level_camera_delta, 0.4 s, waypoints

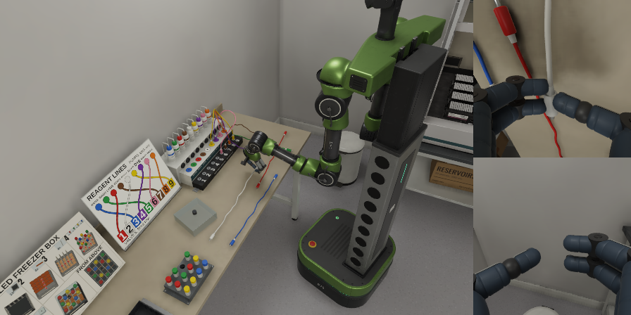R 739 1191 1934, 22 6 97, 97 -8 -21, 22, tips 0 -20 130, 12 19 131, -12 19 131. L 9 1281 1332, 17 99 0, -72 12 69, 4, tips 0 9 124, 12 -11 130, -12 -11 131. Base. Camera 2121, -5 67 74, 100 7 0

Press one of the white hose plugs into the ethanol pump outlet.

R500500500500500500501t500500500i500500500m500500500 L514477522502512502496t500483489i500516490m500518488 B500500500
